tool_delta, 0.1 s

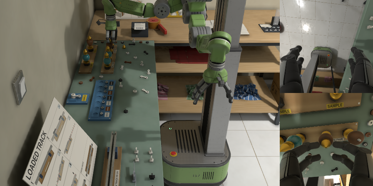R -180 918 1959, 0 100 1, 8 -1 100, 29, tips 18 -22 130, 18 23 131, -18 22 131, -18 -23 130. L 295 807 1162, 0 100 0, -100 0 -7, 126, tips 18 74 147, 18 -74 147, -18 -74 147, -18 74 147. Base. Camera 1016, 0 56 83, 100 1 0

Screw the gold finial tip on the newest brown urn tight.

R500500500500500500497t500503500i500497500m500497500r500502500 L500500500 B500500500
